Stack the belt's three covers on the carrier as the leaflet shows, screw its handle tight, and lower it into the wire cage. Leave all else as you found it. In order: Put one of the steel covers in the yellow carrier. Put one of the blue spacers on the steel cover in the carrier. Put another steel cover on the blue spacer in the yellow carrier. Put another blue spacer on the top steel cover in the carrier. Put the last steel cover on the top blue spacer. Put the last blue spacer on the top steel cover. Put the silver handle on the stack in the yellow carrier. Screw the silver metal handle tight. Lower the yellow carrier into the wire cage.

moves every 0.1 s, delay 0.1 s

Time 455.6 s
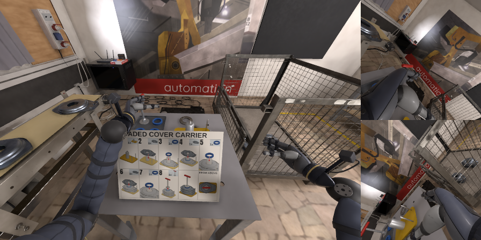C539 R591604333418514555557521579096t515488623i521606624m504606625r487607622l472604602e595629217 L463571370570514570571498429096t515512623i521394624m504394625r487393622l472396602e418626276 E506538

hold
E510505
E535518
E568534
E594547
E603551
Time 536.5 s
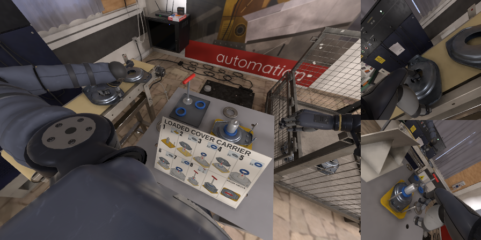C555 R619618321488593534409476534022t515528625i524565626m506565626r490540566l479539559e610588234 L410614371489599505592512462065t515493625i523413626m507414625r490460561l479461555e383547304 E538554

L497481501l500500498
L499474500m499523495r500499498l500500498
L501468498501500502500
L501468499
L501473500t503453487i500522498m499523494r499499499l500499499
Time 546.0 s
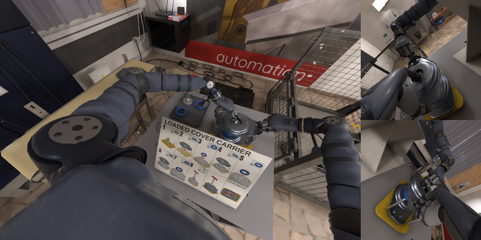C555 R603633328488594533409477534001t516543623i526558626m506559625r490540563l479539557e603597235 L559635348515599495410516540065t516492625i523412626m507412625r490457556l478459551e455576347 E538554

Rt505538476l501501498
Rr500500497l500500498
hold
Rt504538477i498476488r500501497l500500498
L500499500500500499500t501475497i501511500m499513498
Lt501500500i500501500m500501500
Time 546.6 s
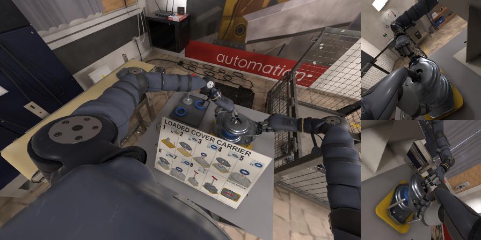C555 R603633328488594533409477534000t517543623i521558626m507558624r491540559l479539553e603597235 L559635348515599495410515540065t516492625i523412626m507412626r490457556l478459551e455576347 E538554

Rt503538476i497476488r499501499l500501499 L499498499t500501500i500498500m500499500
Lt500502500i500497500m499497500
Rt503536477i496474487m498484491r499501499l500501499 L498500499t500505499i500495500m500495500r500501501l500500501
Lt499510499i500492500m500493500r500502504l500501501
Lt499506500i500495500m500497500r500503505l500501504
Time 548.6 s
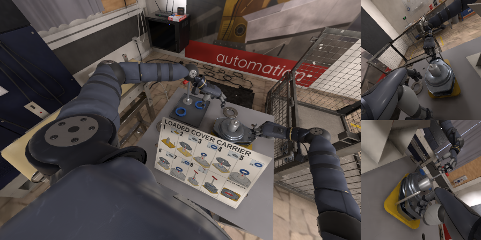C555 R603648328492594534412477542000t514551620i523550623m509557624r490543556l478542550e599603234 L542622359515599492401515506083t515502624i524405625m507405625r490460566l479461560e435565346 E538554

R500504500t506524485i497490495m498484491r500499501l500500501 L484501511495482502500t500502500i500498500m500498500e484490496
Rt503504497i499500499m501493496r500498503 L484502511495482502500
Rt500479506i500513503m501510503r500499505l501498505 L483503512496481501500t500502501i500498501m500498500
Rt498472508i501517504m501515505r500499506l501497508 L481506511496482501500
Ri502517505m501513505r500499504 L480508512496482501500i499500500
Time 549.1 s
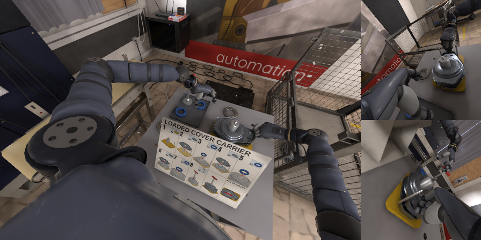C555 R603650328492594534412477542000t516558616i523546620m505550620r490542559l478541552e598603234 L532623365516598489406511467089t515506624i524401625m507402625r490460566l479461560e426562344 E538554

Rt499473508i503517506m500512505r500500502 L480510513496481500500
Rt498472508i504517507r500500502 L479513513496481499500
Rm500512505r500500502 L478515514496482498500
Rt497473508i505517507r500500502 L477517514495482498500
Ri505517507 L477518514495481498500
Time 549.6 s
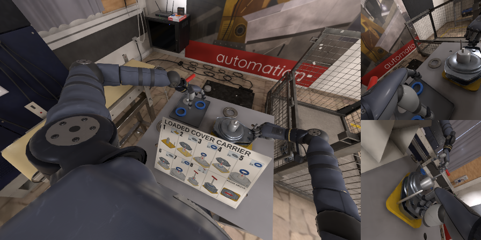C555 R603650328492594534412477542000t515556614i522547620m505552621r490541564l478539559e599603234 L522628371520597488421508440090t515506625i523401625m507401625r490460566l479461560e419563340 E538554

Rt497474507i505518507m500512505r500499501 L477518514496481498500
Rt496475507i505518507r500499501 L477517514496482498500
Rt496476506i506519507 L477518514496482498500
Rt499486503i505518506m501504501 L477518514496481498500
Rt501496501i504519504 L479517514496483499500
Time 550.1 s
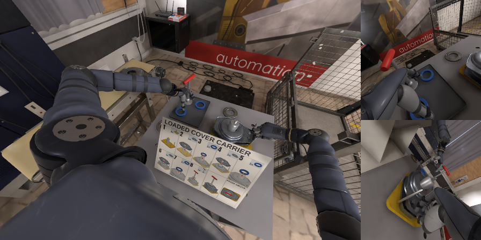C555 R604650328492594534412478542008t511533620i524549624m505563626r490540566l479539559e599603234 L509639380529595488449504414090t515506625i523401625m507401625r490460566l479461560e413565337 E538554

Rt502499502i503522504m501500500 L481515512497485499500
Ri502524502 L485512510498488499500
Ri502526502 L488509507498491499500
R497502501t501501501i500516500 L493505504499494499500
Rt501501501i499496500
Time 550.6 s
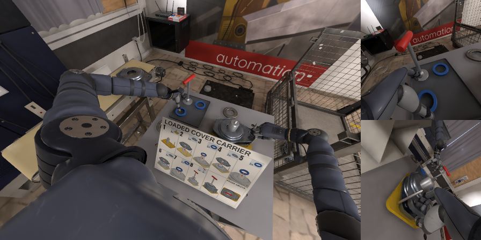C555 R603650328492594534412477541021t513529622i525566627m506564626r490540566l479539559e598603234 L501645385533594491471501404090t515506625i523401625m507401625r490460566l479461560e411567335 E538554

Rt501501501i500490500 L500500500
Rt501501501i500491500
hold
Rt501501501i499498499m500499499
hold
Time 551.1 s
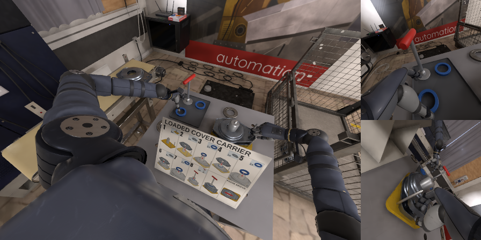C555 R603650328492594534412477541019t514530624i525564626m506564626r490540566l479539559e599603234 L500646386534594491475500403090t515506625i523401625m507401625r490460566l479461560e411568334 E538554

R501500499t501500500
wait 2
Rm501500500
hold
R500499500 L500501500
R500493500 L500508499
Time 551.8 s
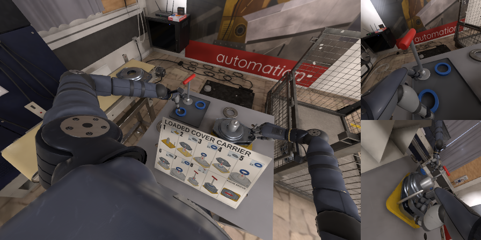C555 R603650328492594534412477541018t515530624i524563625m507564625r490540566l479539559e599603234 L500646386534594491475500403090t515506625i523401625m507401625r490460566l479461560e411568334 E538554

R501486499 L500516499500500501500e506505503
R507481497e510493496 L500522499e508507504
R514478494 L501524499
R521473492500499501500 L500523499
R523469491500498501500t500499500i500501500m500501500 L500520499
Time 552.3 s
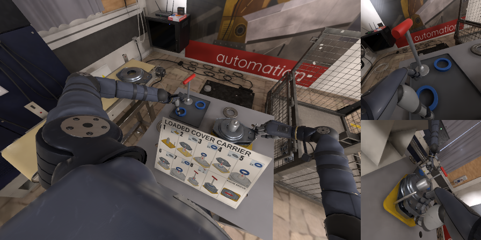C555 R606642326492594534412478542018t515530624i524563625m507564625r490540566l479539559e602600232 L500655386533594491475500403090t515506625i523401625m507401625r490460566l479461560e414571335 E538554

R522466491499497501500 L500516500
R518465493499496502500t500498500i500502500 L500514500
R515467495499496502500t500499500 L500509500
R512473496499496501500t500499500m499501500
R509480497500497501500 Lm499499500
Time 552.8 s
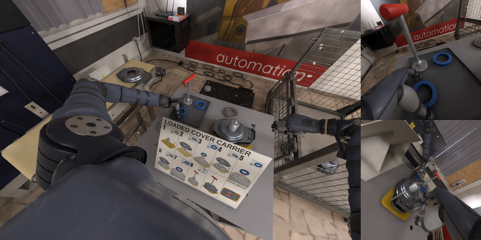C555 R617625322488594532410475537021t515529624i524565625m507565625r490540566l479539559e608591234 L500663386534594492475500403090t515506625i523401625m507402625r490460566l479461560e416576336 E538554

R506486499500498501500 Lm499499500
L500502499499500501500
R501498500
Lm499498501
Lt500498500i500504500m499504501
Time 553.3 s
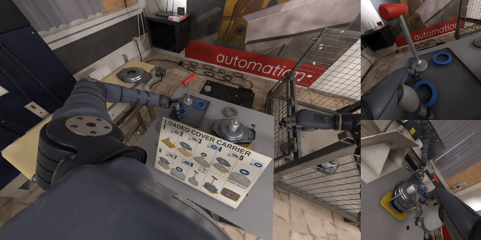C555 R620618321486594532409475534022t515528624i524565625m506565625r490540566l479539559e610587236 L500663386533594492475500403090t515506625i523401625m507401625r490460566l479461560e417576336 E538554

Lt500490500i500512500m499511501
Lm500511500
Lt500492499i500504500m500505500
Lt500504499i500499500m499505500
Lt501498500i500503500m499502500
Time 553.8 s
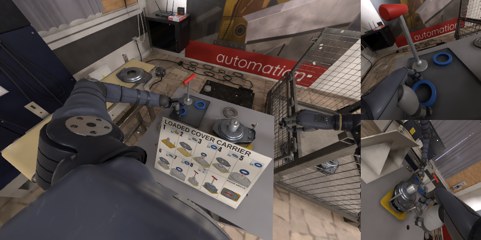C555 R620618321486594532409475534022t515528624i524565625m506565625r490540566l479539559e610587235 L500663386533594492475501403073t515497625i523411625m507409625r490460566l479461560e416576336 E538554

Lt501489501i500508500m499507500r500500497l500500498
Lt501478500i500512500m499512499l501500497
Lt501478500i499512500m499512499r500500497
Lt501479499i499514500r500500497l501499497
Lm499511499r500500497
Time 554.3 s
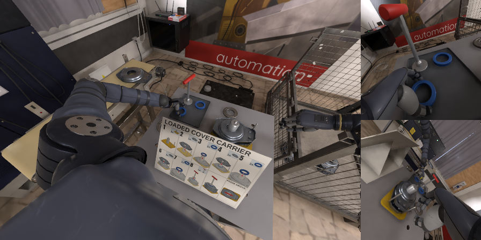C555 R620618321486594532409475534022t515528624i524565625m506565625r490540566l479539559e610587236 L500663386533594492475500403069t515496625i524412625m507411625r490460563l479461557e417576336 E538554

Lr500500497l500500498
Lr500500497l500500498
L499500499
L499493499t500479499i499513499r500499497l500499498
L500484499
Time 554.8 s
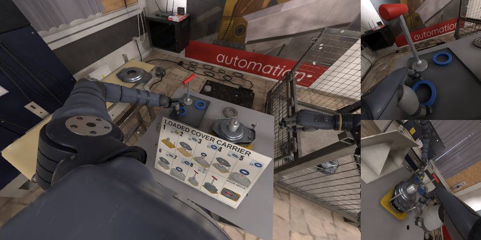C555 R620618321486594532409475534022t515528624i524565625m506565625r490540566l479539559e610587235 L500663386533594492475500403069t515496625i524413626m506411625r491460559l479460553e416575336 E538554

L502474499500501500500
L504468498500502500500t501478499m500510499r499499499l500499499
L512466494500505500500
L520466489500508500500
L527466485500511500500r500498499
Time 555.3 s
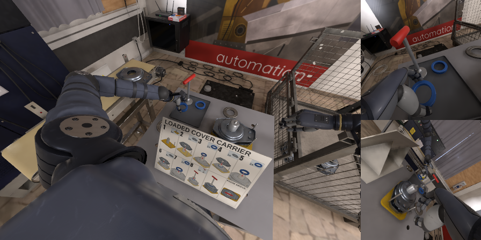C555 R620618321486594532409475534022t515528624i524565625m506565625r490540566l479539559e610587235 L503648384532594490470500405069t515496625i524413625m506412625r490458556l478458551e413569336 E538554

R500500500 L530465484500512500500
L532466482499513500500e509490508
L534468481499513500500e513490510
L536473481500513499500
L537478480500512500500
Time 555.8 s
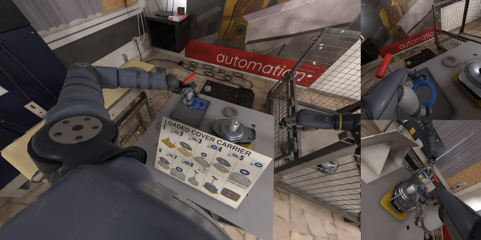C555 R620618321486594532409475534022t515528624i524565625m506565625r490540566l479539559e610586235 L518631375529594483451500413069t515496625i524413625m506412625r490457556l478458551e417564339 E538554

L538482479499512500500
L539486478499511499500
L541492477500511499500
L543496476500510500500
L544499475500510500500e538504510
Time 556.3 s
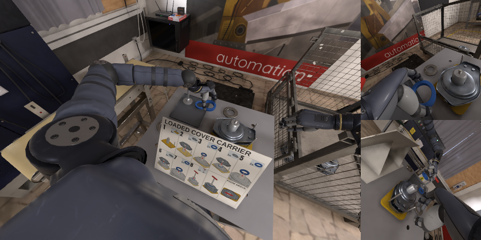C555 R620618321486594532409475534022t515528624i524565625m506565625r490540566l479539559e610586235 L539623363526594476433500426069t515496625i524413625m506412625r490457556l478458551e431565345 E538554

L544500475500510500500e539504508
L544500475500510500500e540504506
L542500476500509499500e541504504
L537501478500508499500
L532501481500507500500
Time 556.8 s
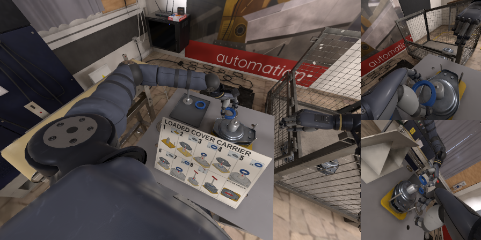C555 R620618321486594532409475534022t515528624i524565625m506565625r490540566l479539559e610586235 L564623348520594471420499440069t515496625i524413625m506412625r490457556l478458551e452567349 E538554

L524500487501505500500
L516500491501503499500
L507500495500502499500
hold
L500499500
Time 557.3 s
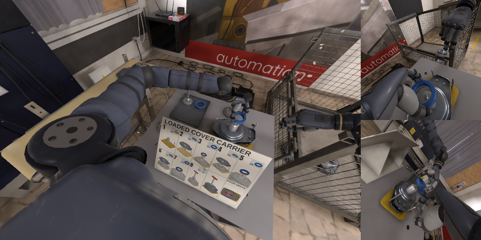C555 R620618321486594532409475534022t515528624i524565625m506565625r490540566l479539559e610586235 L573623343518594470415500447069t515496625i524413625m506412625r490457556l478458551e463569348 E538554

hold
L500501500
L501507499
L501514498
L501520498i498512500m501510500
L500522499
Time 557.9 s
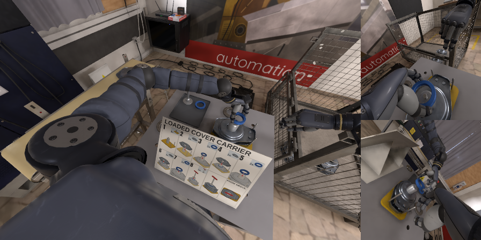C555 R620618321486594532409475534022t515528624i524565625m506565625r490540566l479539559e610586235 L574625342519594470416500446069t515496625i524413625m506412625r490457556l478458551e464571348 E538554

L500524499
L500525500
L500526500e504508497
L500524500e504508497
L500519500
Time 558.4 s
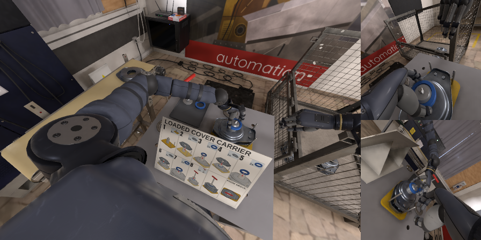C555 R620618321486594532409475534022t515528624i524565625m506565625r490540566l479539559e610586235 L574639342518594470415500447069t515496625i523413626m507412626r490457556l478458551e465576346 E538554

L500513500t501484500i499510500m500507499
L499506500t500495500i500503500m500503500
Lt500501500i500499500m500499500
L500502500500500501500t500502500i500497500m500498500
L500502500t500502500i500496500m500496500
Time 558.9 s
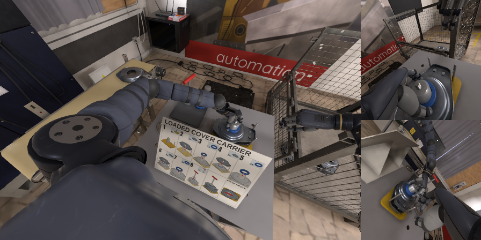C555 R620618321486594532409475534022t515528624i524565625m506565625r490540566l479539559e610586236 L574645342519594471415500447071t515498625i524412626m507411626r490457556l478458551e466579345 E538554

Lt500503500i500496500m500495500
Lt500505500i500493500m499490500r500502504l500501501
Lt500503500m499489500r500501503l501502505
Lm499491500r500502507l500501504
Lm499494500r500501504l500501503
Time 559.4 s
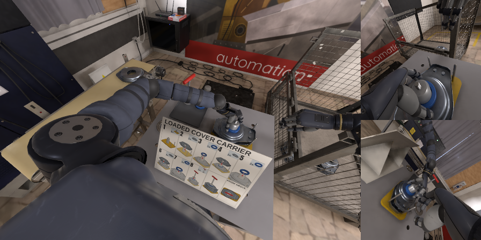C555 R620618321486594532409475534022t515528624i524565625m506565625r490540566l479539559e610586236 L574645342519594471415500447085t515504624i524404626m507403625r490458558l478460553e466579345 E538554

Lr500500504l500500502
Lm499498500r500500502
Lm499500501r500500502l501500502
Lr500500502
Lm499501501r500500502l500500502
L500500500m499502500r500501501
L500493500l500501501
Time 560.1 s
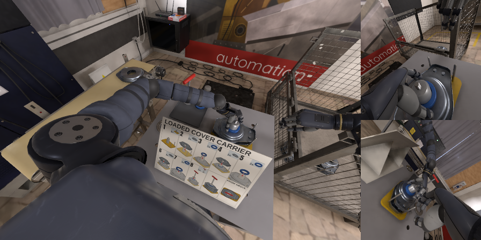C555 R620618321486594532409475534022t515528624i524565625m506565625r490540566l479539559e610586236 L574645342519594471415500447087t515504625i524403626m506399626r490459566l478460559e466579345 E538554

L500483500m499503500
L499471500m500502500
L497464501t500498500i500501500m501503500
L490463504500499500500t501495501i500502500m501502500
L480466508501498500500t500498500m500503500e478480506
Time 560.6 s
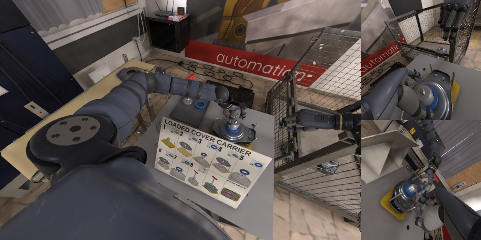C555 R620618321486594532409475534022t515528624i524565625m506565625r490540566l479539559e610586235 L573632342518594471416500446084t515502625i524404626m506403625r490460566l478461559e464574347 E538554

L467472513502498500500t500497500i500504500m500505500e467480505
L458478516502497500500i500501500m500501500e458483502
L454481518501497500500t500490501i500504501m500505500r500500498l501499498
L454480518501497500500t500495500i500506500m500505500r500500501l501500500
L454481518502497500500t500499500i500508500r500500501l500500501
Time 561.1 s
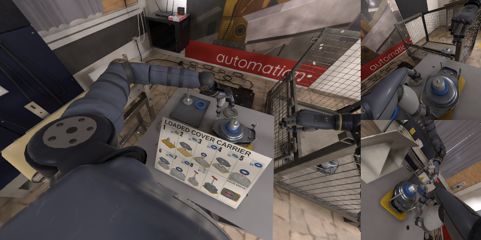C555 R620618321486594532409475534022t515528624i524565625m506565625r490540566l479539559e610586235 L553619351520595475419502442071t515494625i524409626m506409625r490460565l479461558e446566348 E538554

L455482519502497501500t500498499i500508499m500505500
L454483519502497501500t500493499i500502499m500505500
L454484520502497500500t500491500i500504500m500508500
L454485521502497500500t500496500i500505500m500505500
L454486521502497501500t500494500i500509500m500508500
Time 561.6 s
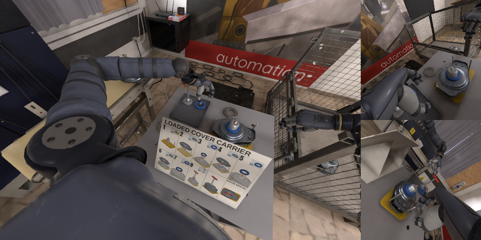C555 R620618321486594532409475534022t515528624i524565625m506565625r490540566l479539559e610587235 L528610361522596480422505437054t515487625i524418625m506418626r490460566l478461560e422559342 E538554

L454487521502497501500t500497500i500505500m500505500
L454488522502497500500t500493500i500508500m500508500
L454489523502497500500t500491500i500505500
L454490523502497500500t500489500i500508500m500508500
L454491523502497501500t500494500
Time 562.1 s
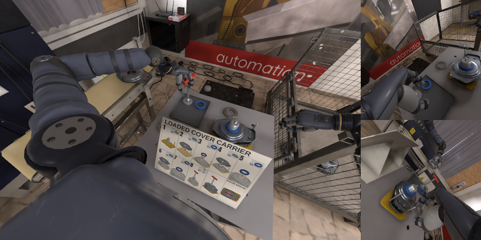C555 R620618321486594532409475534022t515528624i524565625m506565625r490540566l479539559e610587235 L504603374522596486426507433034t515477625i524429625m506428626r490460566l478461560e404554331 E538554

L454492524503497501500t500493500i500508500m500509500
L454492525503496500500m500506500
L454493525502496500500t500495500i500506500m500506500
L454494525502497501500t500495500i500506500m500506500
L454494525502497501500t500495500i500506500m500506500
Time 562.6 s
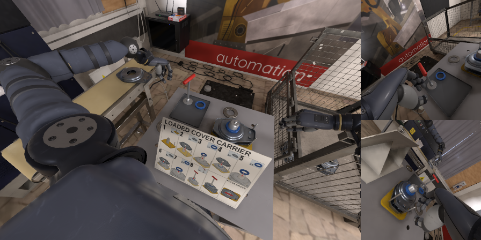C555 R620618321486594532409475534022t515528624i524565625m506565625r490540566l479539559e610587235 L479599387523597491431510429014t515468625i524439626m506439626r490460566l478461560e393550321 E538554

L454495525502497500500i500502499m500502499e491500490
L455496526503497500500t500492498i499504499m500504498r500500499l500500499e494501493
L455496527503496501500t500499500i500501500m500501500r499500500l501500500e496501496
L455497527502496501500t500494498i500503499m500503499r500500499l501500499e499500499
L455499527502497501500t501490496i499505498m500505498r500500497l501500497e501501502
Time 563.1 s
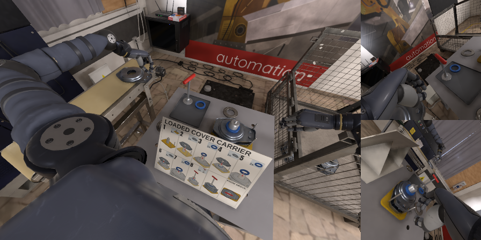C555 R620618321486594532409475534022t515528624i524565625m506565625r490540566l479539559e610586235 L454596402522597497435513425002t515461624i523445625m506445625r490460566l479461559e390549316 E538554

L456499528503497501500t500501501i500499501m500499501r500499500l500500501e504501505
L457499528503496501500r500500501l500500501e506502508
L458499526502497501500m500497501
L462499523502497501500t500502500
L469499519502497500500
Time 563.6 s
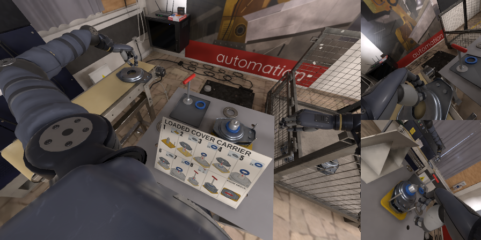C555 R620618321486594532409475534022t515528624i524565625m506565625r490540566l479539559e610586235 L433596415521598502439515422002t515462625i523444626m506444625r490460566l479461559e393550320 E538554

L477499514502498500500
L485499510
L492500505
hold
hold
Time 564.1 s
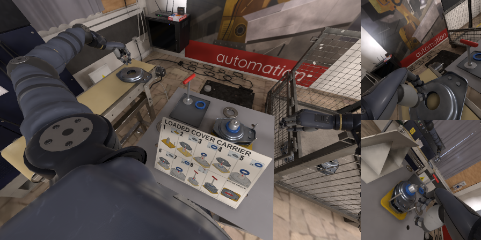C555 R620618321486594532409475534022t515528624i524565625m506565625r490540566l479539559e610586235 L421595422522598505441517421003t515462624i523444626m506444625r490460566l479461559e397551324 E538554

hold
L501508501
L501518501
L501526501
L501529501
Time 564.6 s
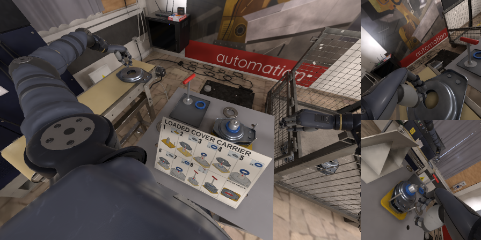C555 R620618321486594532409475534022t515528624i524565625m506565625r490540566l479539559e610586235 L422600423521598505441517421003t515462624i523444626m506444625r490460566l479461559e397552325 E538554

L501527500
L499522497
L496513491
L493505485500501501500
L492501482500506502500
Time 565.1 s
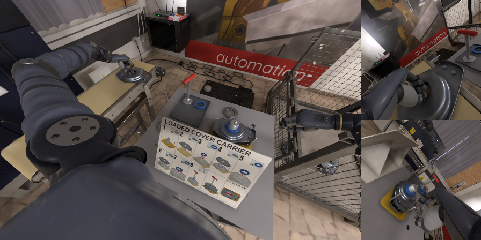C555 R620618321486594532409475534022t515528624i524565625m506565625r490540566l479539559e610586235 L421611421521598505441517421001t515460624i523444626m506444625r490460566l479461559e397553325 E538554

L490501480500511502500
L487502476499515503500t499511503
R498499500 L484503471499517503500t500515505i500501499
R498499500 L483503468499518504500t500519506
L483504467498518504500t501522507i500503499
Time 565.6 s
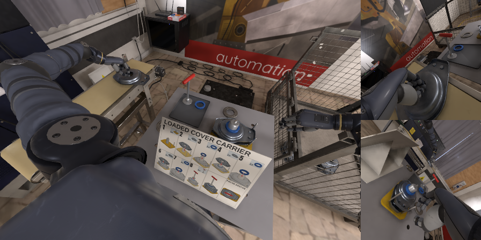C555 R619618321485594532409474534022t515528624i524565625m506565625r490540566l479539559e609586235 L416611410518598501424515437000t515450620i524442626m506442626r490460566l479461559e393551320 E538554

L483504468498518504500t501524507
L484504469498518504500t501526507i500504499
L484505468498519504500t501527506
L484505468498519504500t501527505i500502499
R499498498 L485504470498517503500t502526504e494500493
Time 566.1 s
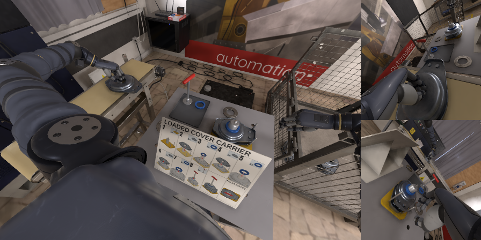C555 R619619321485594532409474534022t515528624i524565625m506565625r490540566l479539559e609586235 L410611397512599496408509462000t514456623i523446625m506444625r490460566l479461559e390549317 E538554

L486504473498515503500t502525503i501498500e494500492
L490502482499511502500i501495501e497501496
R499499500 L494498490499507502500t503518502i501494503
L496489495499504501500t503515502i501493503
L498479497t502497499i501495502m501500500
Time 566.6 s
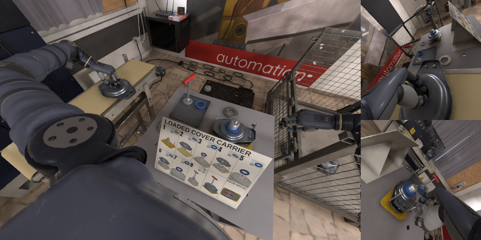C555 R620618321486594532409475534022t515528624i524565625m506565625r490540566l479539559e610586235 L406610387506600493401505485010t514471626i523448624m506445625r490460566l479461559e389549314 E538554

L502475497500502501500t501483496i500501499m500503499r500499498l500499498
L509477496501504503500t500491498i500497500m500497500r500500501l500500501
L520486494501508505500i500497500r500500501l500500501
R501501500 L530495492502512508500t500506501i500494501m500493501
L535499490503514509500t500504500
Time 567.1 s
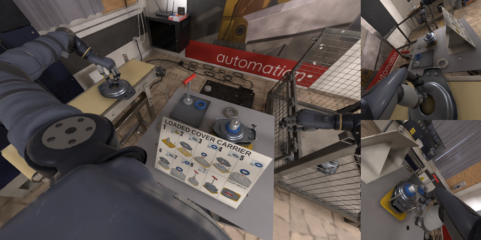C555 R620618321486594532409475534022t515528624i524565625m506565625r490540566l479539559e610586235 L411600385500600494400499494008t515465624i524442625m506442625r490460566l479461560e388548313 E538554

L536499489504515509500t500504500i500496500m500496500
L535499488504515509500t500503500i500497500m500497500
L535499488503515509500t500503500i500497500m500497500
L532500489503514509500t500503500i500497500m500497500
L527500491502512507500t500503500i500497500
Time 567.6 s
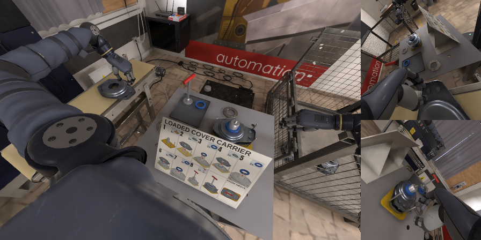C555 R620618321486594532409475534022t515528624i524565625m506565625r490540566l479539559e610586235 L429600379481598504404481521019t515470624i523436625m506436625r490460566l479461560e388548313 E538554

L520499493502508505500m500498500
L513499495501505503500m500499500
L507500498500503502500
hold
L500500500
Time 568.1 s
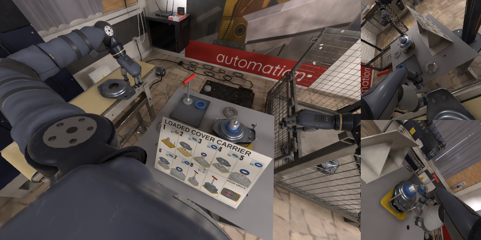C555 R620618321486594532409475534022t515528624i524565625m506565625r490540566l479539559e610586235 L437600377474596508409473532024t515472624i524434626m506434625r490460566l479461560e390548316 E538554

hold
hold
hold
L496504497500503499500
L493509494500506499500t500499500i500501500
